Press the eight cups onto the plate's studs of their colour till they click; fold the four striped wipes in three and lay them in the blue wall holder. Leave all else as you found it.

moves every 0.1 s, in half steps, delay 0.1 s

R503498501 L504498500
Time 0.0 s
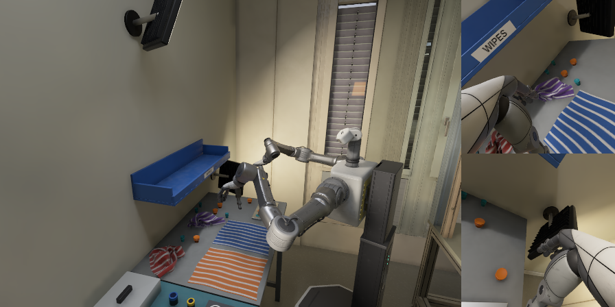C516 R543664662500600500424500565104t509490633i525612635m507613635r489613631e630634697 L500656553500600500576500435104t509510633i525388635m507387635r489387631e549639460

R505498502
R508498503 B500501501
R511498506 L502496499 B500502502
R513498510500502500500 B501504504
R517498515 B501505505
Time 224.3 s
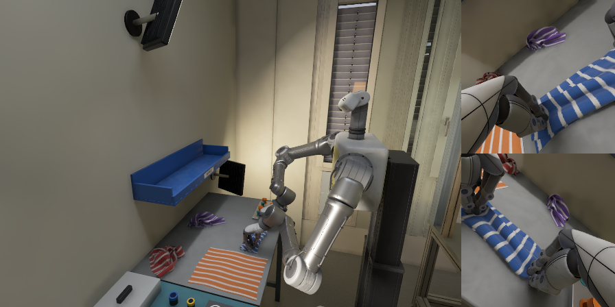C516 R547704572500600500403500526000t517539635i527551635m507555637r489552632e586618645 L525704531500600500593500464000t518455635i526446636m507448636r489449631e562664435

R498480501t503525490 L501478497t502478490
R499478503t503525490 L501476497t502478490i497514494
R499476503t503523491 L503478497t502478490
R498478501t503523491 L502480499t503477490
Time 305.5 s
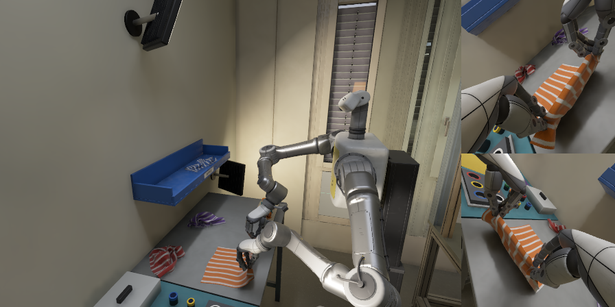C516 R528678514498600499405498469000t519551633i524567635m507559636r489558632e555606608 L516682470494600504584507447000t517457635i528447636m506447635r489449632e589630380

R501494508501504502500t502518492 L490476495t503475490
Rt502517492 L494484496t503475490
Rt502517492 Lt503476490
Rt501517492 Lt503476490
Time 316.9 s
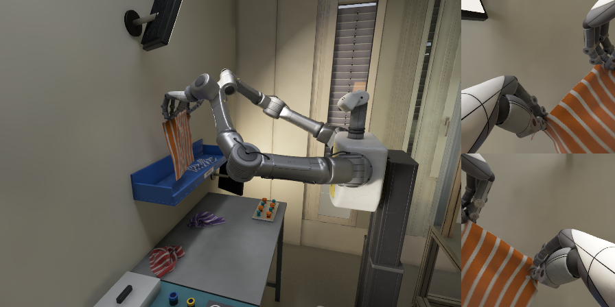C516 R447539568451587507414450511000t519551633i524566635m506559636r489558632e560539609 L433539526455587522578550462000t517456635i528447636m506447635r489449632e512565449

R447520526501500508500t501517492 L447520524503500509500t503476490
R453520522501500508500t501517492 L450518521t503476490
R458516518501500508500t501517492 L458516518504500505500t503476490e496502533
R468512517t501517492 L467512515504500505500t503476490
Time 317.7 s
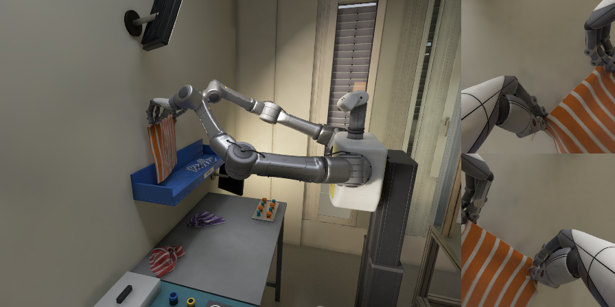C516 R428545576445583508417445511000t519551633i524566635m506559636r489558632e555545599 L415545533450583524575556464000t517456635i528447636m506447635r489449632e511567460

Rt501517492 Lt503476490
Rt501517492 Lt503476490
Rt501517492 Lt503476490
Rt501517492 Lt503476490
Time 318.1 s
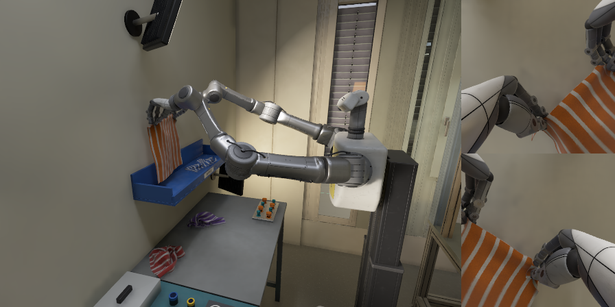C516 R428545576445583508418444511000t519551633i524566635m506559636r489558632e555545600 L415545534449583524575556464000t517456635i528447636m506447635r489449632e511568459

Rt501517492 Lt503476490
Rt501517492 Lt503476490
Rt501517492 Lt503476490
Rt501517492 Lt503476490
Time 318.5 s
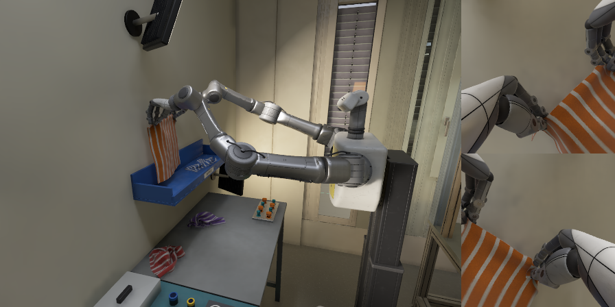C516 R428545576445583508418444511000t519551633i524566635m506559636r489558632e555545600 L415545533449583524575556464000t517456635i528447636m506447635r489449632e511568459

Rt501517492 Lt503476490
Rt501517492 Lt503476490
Rt501517492 Lt503476490
Rt501517492 Lt503476490
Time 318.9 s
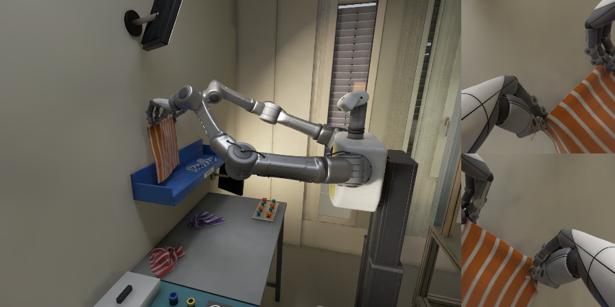C516 R428545576445583508418444511000t519551633i524566635m506559636r489558632e555545600 L415545533449583524575556464000t517456635i528447636m506447635r489449632e511568459

Rt501517492 Lt503476490
Rt501517492 Lt503476490
Rt501517492 Lt503476490
Rt501517492 Lt503476490
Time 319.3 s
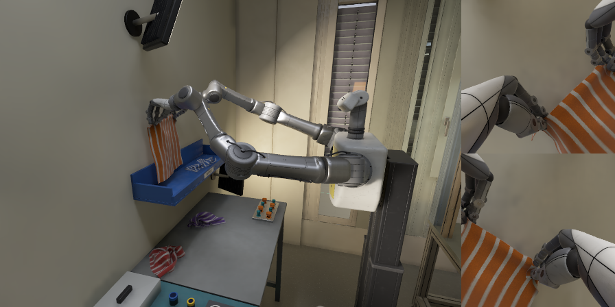C516 R428545576445583508418444511000t519551633i524566635m506559636r489558632e555545600 L415545533449583524575556464000t517456635i528447636m506447635r489449632e511568459

Rt501517492 Lt503476490
Rt501517492 Lt503476490
Rt501517492 Lt503476490
Rt501517492 Lt503476490
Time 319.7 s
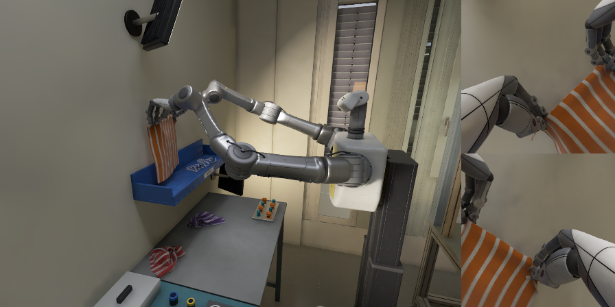C516 R428545576445583508418444511000t519551633i524566635m506559636r489558632e555545600 L415545533449583524575556464000t517456635i528447636m506447635r489449632e511568459

Rt501517492 Lt503476490
Rt501517492 Lt503476490
Rt501517492 Lt503476490
Rt501517492 Lt503476490
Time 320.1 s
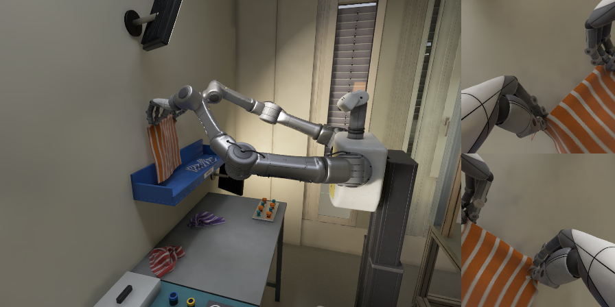C516 R428545576445583508418444511000t519551633i524566635m506559636r489558632e555545600 L415545533449583524575556464000t517456635i528447636m506447635r489449632e511568459

Rt501517492 Lt503476490
Rt501517492 Lt503476490
Rt501517492 Lt503476490
Rt501517492 Lt503476490
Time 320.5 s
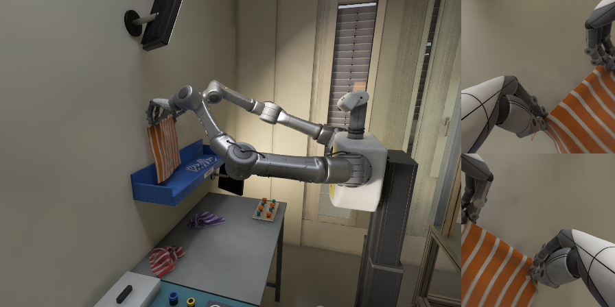C516 R428545576445583508418444511000t519551633i524566635m506559636r489558632e555545600 L415545533449583524575556464000t517456635i528447636m506447635r489449632e511568459

Rt501517492 Lt503476490
Rt501517492 Lt503476490
R505500503t501517492 L504500501t503476490
R504508501t501517492 L503508501t503476490
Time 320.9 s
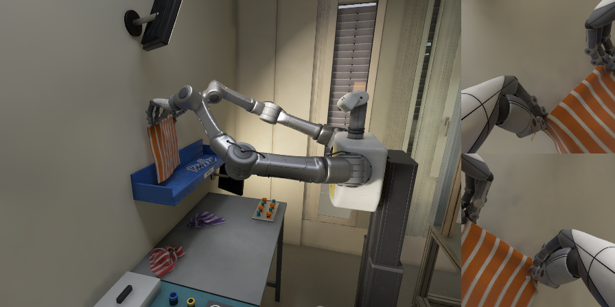C516 R428545576445583508418444511000t519551633i524566635m506559636r489558632e555545600 L415545533449583524575556464000t517456635i528447636m506447635r489449632e511568459

R503520501t501517492 L499516503499502498500t503476490
R501534504499502498500t501517492 L496528506499502496500t503476490
R501542504497502497500t501517492 L498534507t503476490
R501544502497500497500t501517492 L506538504499500496500t503476490
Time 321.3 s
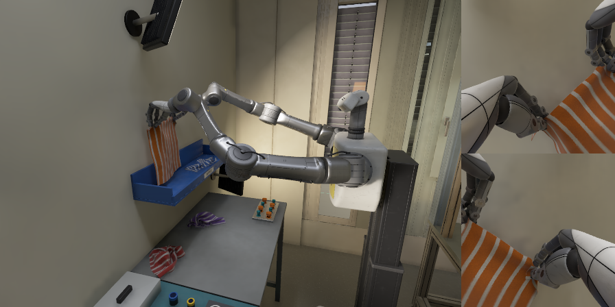C516 R428549576445583508418445511000t519551633i524566635m506559636r489558632e554547601 L414548534451584524575555463000t517456635i528447636m506447635r489449632e511569460

R504542501499500496500t501517492 L515534499498500494500t503476490
R518540496501500496500t501517492 L525530494496500495500t503476490
R529532492500500494500t501517492 L532526489496500495500t503476490
R537530490498500494500t501517492 L535524491498500494500t503476490
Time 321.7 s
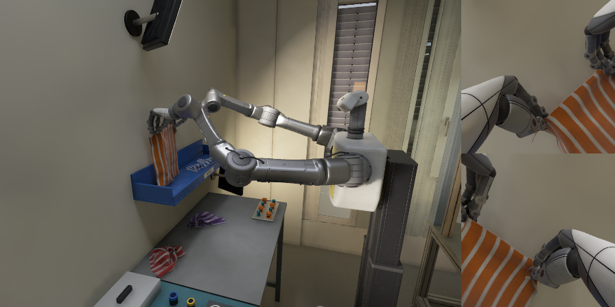C516 R428559576448585508416447512000t519551633i524566635m506559636r489558632e554551603 L416556534453585523577552463000t517456635i528447635m506447635r489449632e510574457

R537528492497500492500t501517492 L534524493497500492500t503476490
R537530490497500492500t501517492 L532528494496500493500t503476490
R535530491499500492500t501517492 L531528492496502493500t503476490
R533532491499500492500t501517492 L531530492497502492500t503476490
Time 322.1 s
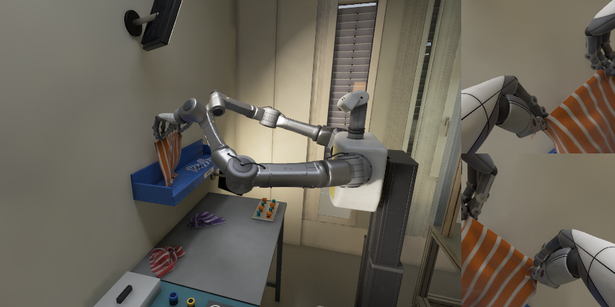C516 R434565574451587507414451513000t519551633i524566635m506559636r489558632e556553610 L422562532457588521579548462000t517456635i528447635m506447635r489449632e511578452

R533530491499500490500t501517492e499522511 L531528492497500492500t503476490
R535530491499500490500t501517492 L531528492496500493500t503476490
R535532491497498492500t501517492 L531526492496500493500t503476490
R535530491497498492500t501517492 L531528492496500493500t503476490
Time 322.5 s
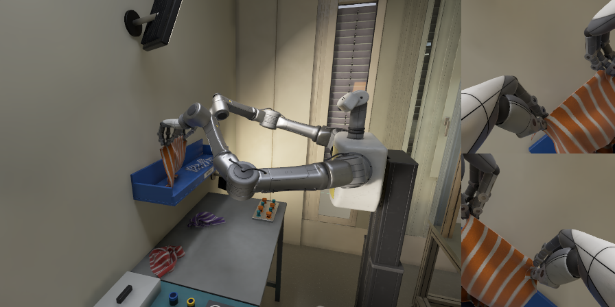C516 R441572571457590506411456513000t519551633i524566635m506559636r489558632e557556614 L428569530461590519581544460000t517456635i528447635m506447635r489449632e512582448

R534530493499500492500t501517492 L532528494497500492500t503476490
R533530491499500492500t501517492 L531528492497500492500t503476490e503508484
R533532491499500492500t501517492 L531528492497500492500t503476490
R531528492499500492500t501517492 L527524493496500495500t503476490
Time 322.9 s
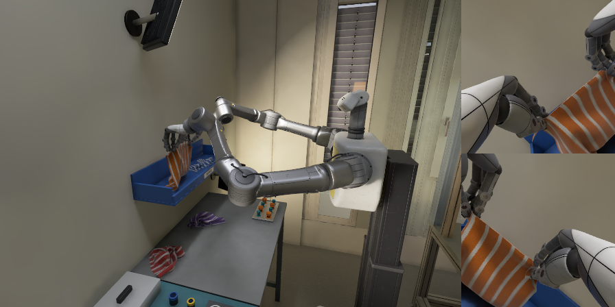C516 R447579569461592505409461513000t519551633i524566635m506559636r489558632e558558618 L434575528465592517583539460000t517456635i528447635m506447635r489449632e513585443

R527522493t501517492 L523520494496502495500t503476490
R522516495499500496500t501517492 L520516496t503476490
R516512497499500496500t501517492 L514510497499500496500t503476490
Rt501517492 Lt503476490
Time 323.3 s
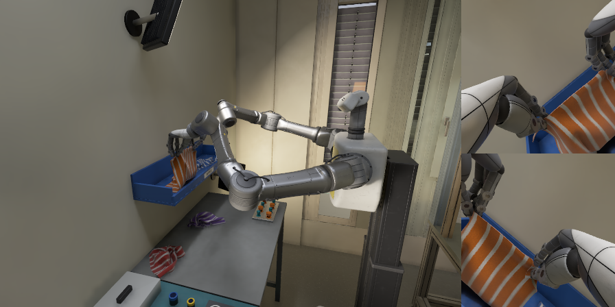C516 R452585568464593505408464513000t519551633i524566635m506559636r489558632e559560620 L439580526468594516584535458000t517456635i528447635m506447635r489449632e513586440

R504500501499500498500t501517492 Lt503476490
Rt501517492 L505498503t503476490
Rt501517492 Lt503476490
Rt501517492 Lt503476490
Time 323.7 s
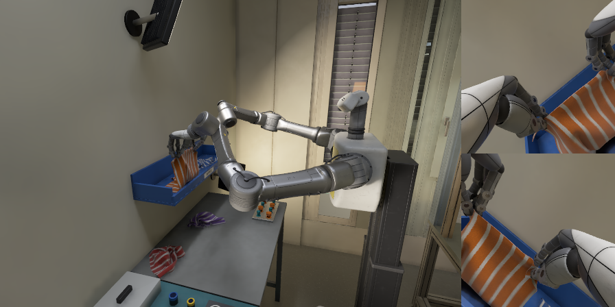C516 R453586567466594505407466514000t519551633i524566635m506559636r489558632e559560620 L439581526469594515584534459000t517456635i528447635m506447635r489449632e514587440

Rt501517492 L504496501t503476490
R507498502t501517492 Lt503476490
Rt501517492 L504496501t503476490
Rt501517492 Lt503476490
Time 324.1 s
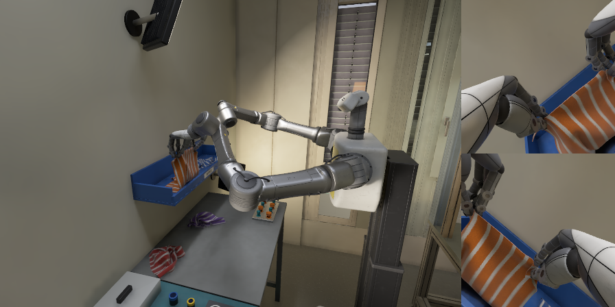C516 R453585567466594505407466514000t519551633i524566635m506559636r489558632e559560620 L439581526469594515584534459000t517456635i528447635m506447635r489449632e514587440

Rt501517492 Lt503476490
Rt501517492 L504498501t503476490
Rt501517492 Lt503476490
Rt501517492 Lt503476490
Rt501517492 Lt503476490
Rt501517492 Lt503476490
Rt501517492 Lt503476490
R504496501t501517492 Lt503476490
R497490503501500502500t501517492 L499490503501500502500t503476490
R489482506501500504500t501517492 L489482506501498504500t503476490
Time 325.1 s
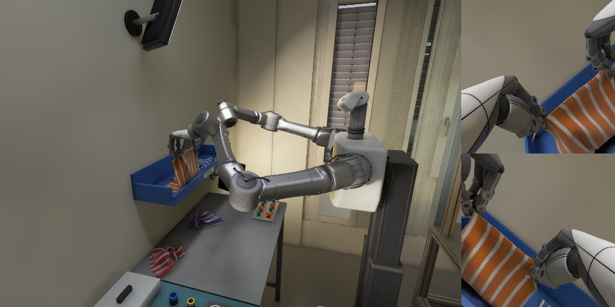C516 R453585567466594505407466514000t519551633i524566635m506559636r489558632e559560620 L440581526469594515584534459000t517456635i528447635m506447635r489449632e514587440

R480472509500500506500t501517492 L480470509502498506500t503476490
R473462513501500508500t501517492 L472462511503496508500t503476490
R467456515501500508500t501517492 L468456513503496508500t503476490
R465456516501500508500t501517492 L466456513503496508500t503476490
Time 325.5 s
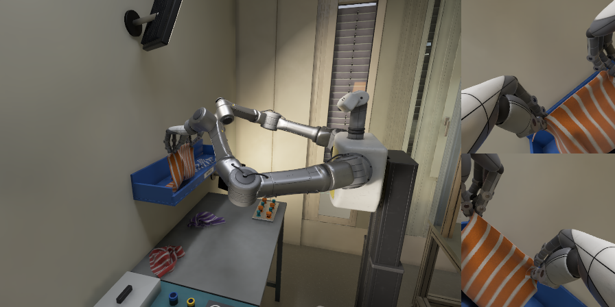C516 R447579569462592505409462513000t519551633i524566635m506559636r489558632e558558618 L434575528465592516584538461000t517456635i528447635m506447635r489449632e513584443

R467458515501500510500t501517492 L466456513503494509500t503476490
R467456515503500509500t501517492 L466456511503494509500t503476490
R469458515503500509500t501517492 L470458510503496509500t503476490
R474464511501500508500t501517492 L473462509503496508500t503476490
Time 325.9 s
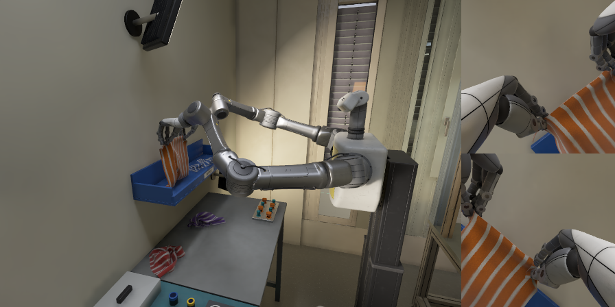C516 R439570572458590506411457512000t519551633i524566635m506559636r489558632e557555613 L426566530460590517583543464000t517456635i528447635m506447635r489449632e511579450

R480470509501500508500t501517492 L481470506503496508500t503476490
R486478509t501517492 L487478506t503476490
R496488506t501517492 L495486504t503476490
Rt501517492 Lt503476490
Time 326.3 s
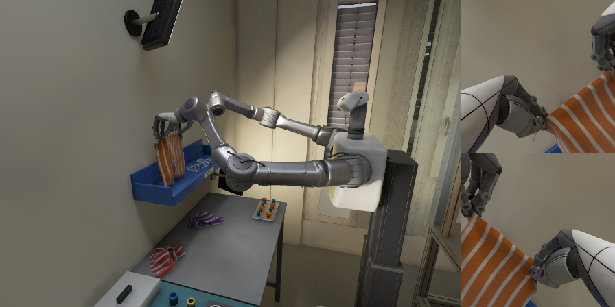C516 R434565574454589506412454512000t519551633i524566635m506559636r489558632e555553609 L421561532457589517582546466000t517456635i528447635m506447635r489449632e511576455

Rt501517492 Lt503476490
Rt501517492 Lt503476490
Rt501517492 Lt503476490
Rt501517492 L503498501t503476490
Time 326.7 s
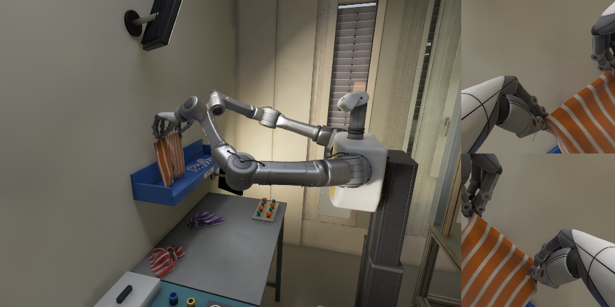C516 R434565574454588507412453512000t519551633i524566635m506559636r489558632e555553608 L421561532456588517582547467000t517456635i528447635m506447635r489449632e510576455

Rt501517492 Lt503476490
Rt501517492 Lt503476490
Rt501517492 Lt503476490
Rt501517492 Lt503476490
Rt501517492 Lt503476490
R503496501t501517492 L504496501t503476490
R501488502501500502500t501517492 L501488502503502501500t503476490
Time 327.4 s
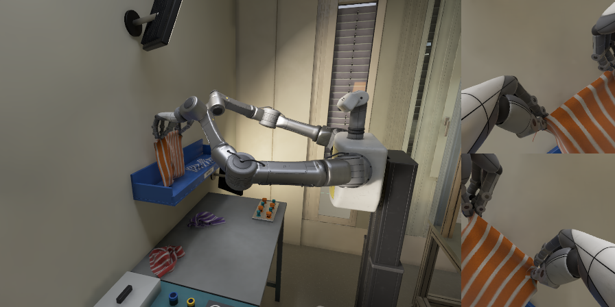C516 R434565574454588507412453512000t519551633i524566635m506559636r489558632e555553608 L421561532456588517582547467000t517456635i528447635m506447635r489449632e510576455

R497476503500500506500t501517492 L496476501503504503500t503476490
R494464506501500508500t501517492 L491462503504504507500t503476490
R490456508501500508500t501517492 L487454506503506508500t503476490
R486454509501500510500t501517492 L484454509505508509500t503476490
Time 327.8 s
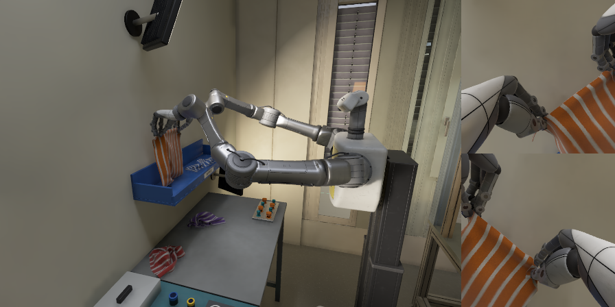C516 R432561574451587507414451512000t519551633i524566635m506559636r489558632e555552607 L419557532455587520580549466000t517456635i528447635m506447635r489449632e510574456

R480460511501500510500t501517492 L480458509505506509500t503476490
R475472513502500512500t501517492 L473472509506504511500t503476490
R475486513502500512500t501517492 L472486509506502511500t503476490
R478498511501500510500t501517492 L478496509503500509500t503476490
